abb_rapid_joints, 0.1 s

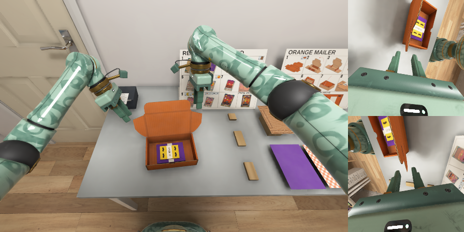R joints 83 9 -67 57 137 -146 7, 537 -90 196, -32 -3 -95, 94 13 -32, 30. L joints 53 30 -33 87 130 -136 10, 496 180 169, -21 -46 -87, -95 -11 29, 30. Torso joints 312. Base. Head 0 51. Camera 153 1 592, 63 0 -78, 0 -100 0
T_ROB_R: MoveAbsJ [82.6,8.7,-67.5,56.6,136.8,-146.2,7.3], vmax, fine, tool0;
T_ROB_R: g_MoveTo 29.9;
T_ROB_L: MoveAbsJ [53.4,30.1,-32.9,86.5,129.6,-135.9,10.3], vmax, fine, tool0;
T_ROB_L: g_MoveTo 30.4;
Set_torso [311.9];
Set_base [0.0,0.0,0.0];
Set_head [0.1,50.9];

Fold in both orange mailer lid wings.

T_ROB_R: MoveAbsJ [82.4,8.7,-67.2,57.0,136.1,-145.9,7.2], vmax, fine, tool0;
T_ROB_L: MoveAbsJ [53.4,30.1,-32.9,86.4,129.6,-135.9,10.2], vmax, fine, tool0;
